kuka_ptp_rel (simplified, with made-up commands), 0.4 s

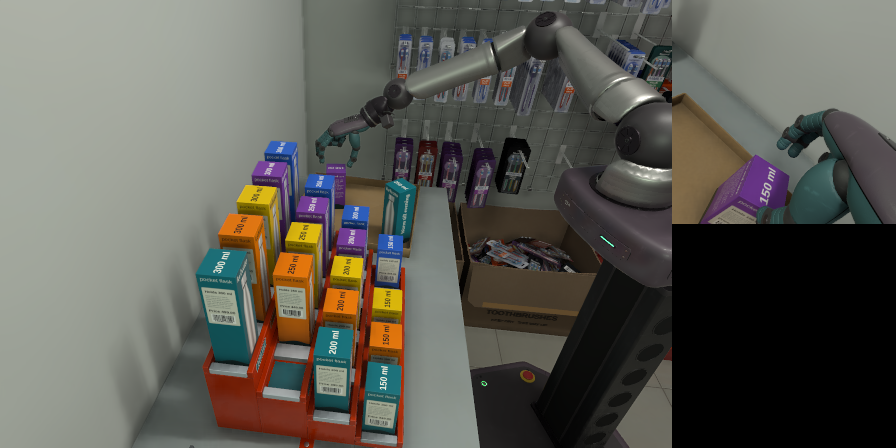R joints 87 76 57 75 -34 18 -38, 524 -473 146, 21 -4 -98, 96 -17 21, 61, tips 15 9 124, 24 84 125, 6 85 125, -10 40 66, -21 40 59. Torso joints 799. Base. Camera 731 596 721, -16 -80 -59, -98 18 1

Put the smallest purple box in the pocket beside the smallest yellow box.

PTP_REL {A1 -0.22, A2 3.24, A3 -0.09, A4 -1.27, A5 -0.68, A6 -0.70, A7 -2.09}
GRIP(64.2)
SET_thumb({thumb_x 0.0, thumb_y -1.1, thumb_z 0.0})
SET_index({index_x 0.0, index_y 1.0, index_z 0.0})
SET_middle({middle_x 0.0, middle_y 1.3, middle_z 0.0})
